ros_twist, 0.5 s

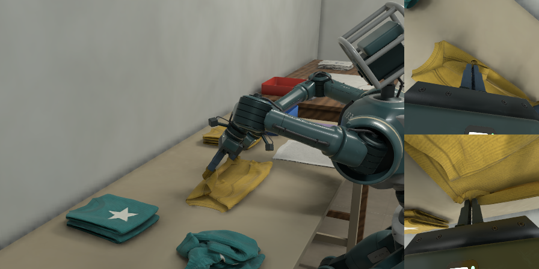R 554 -130 30, 58 1 -82, 0 100 1, 5. L 526 130 84, 49 22 -84, 41 -91 0, 4. Base. Camera -97 1527 676, 41 -86 -30, -90 -43 0

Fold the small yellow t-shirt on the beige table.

right_twist: {linear: {x: 0.000, y: 0.000, z: 0.000}, angular: {x: 0.00, y: 0.00, z: 0.00}}
right_gripper: {position: 0.006}
left_twist: {linear: {x: 0.117, y: 0.010, z: 0.025}, angular: {x: -0.05, y: 0.12, z: -0.33}}
left_gripper: {position: 0.005}
cmd_vel: {linear: {x: 0.000, y: 0.000}, angular: {z: 0.000}}
